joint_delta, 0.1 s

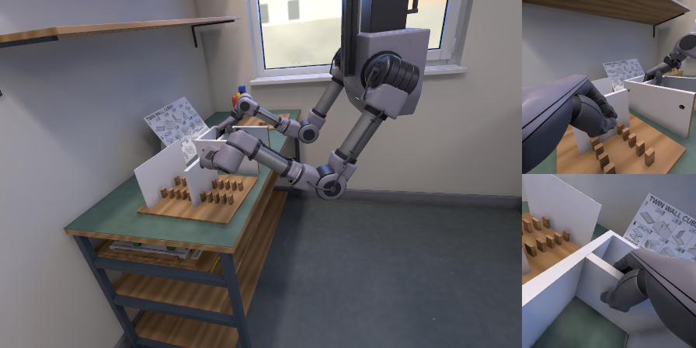R joints 27 -1 98 3 -85 14, 614 -247 911, 7 20 -98, 99 -16 3, 10, tips 15 37 124, 22 63 125, 5 61 125, -12 58 121, -30 57 109. L joints 27 5 101 62 -82 -11, 583 98 977, -3 -66 -75, -76 50 -42, 0, tips 14 -38 123, 20 -48 125, 5 -50 124, -11 -51 122, -37 -88 109. Torso joints 417. Base. Camera 383 1040 1417, 5 -88 -47, -99 0 -11

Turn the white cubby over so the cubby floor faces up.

R495519512532499514490t505535481i498480492m500488495r500495498l500500500 L500499500499500500500t501496499i500497500m500501500r500500500l500500500 B500500500
